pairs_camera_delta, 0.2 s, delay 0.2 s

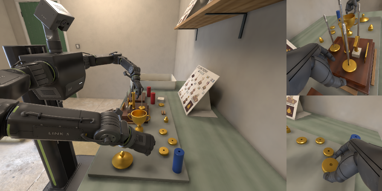R 7 189 494, 4 62 78, 100 2 -6, 25, tips 13 11 105, 12 60 106, 5 37 55, -8 35 49, -18 34 44. L -61 7 893, -31 95 7, -68 -27 68, 33, tips 13 -8 105, 13 -70 106, 5 -37 62, -8 -34 55, -18 -33 50. Base. Camera 440, 0 -93 -37

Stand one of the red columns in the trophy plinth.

R: position x=-31 y=-96 z=+68 rotation rx=+0.3 ry=-4.5 rz=-2.0 grip=-15 thumb thumb_x=+1 thumb_y=+13 thumb_z=-2 index index_x=+2 index_y=-13 index_z=-3 middle middle_x=+0 middle_y=+1 middle_z=-2 ring ring_x=+0 ring_y=+1 ring_z=-1 little little_x=+0 little_y=+1 little_z=-1 | L: position x=+51 y=-56 z=+84 rotation rx=+8.9 ry=-2.8 rz=-10.0 grip=+1 thumb thumb_x=+0 thumb_y=+0 thumb_z=+0 index index_x=+0 index_y=-1 index_z=+0 middle middle_x=+0 middle_y=+0 middle_z=+0 ring ring_x=+0 ring_y=+0 ring_z=+1 little little_x=+0 little_y=+0 little_z=+0 | base forward=+0 left=+0 turn_left=+0.0
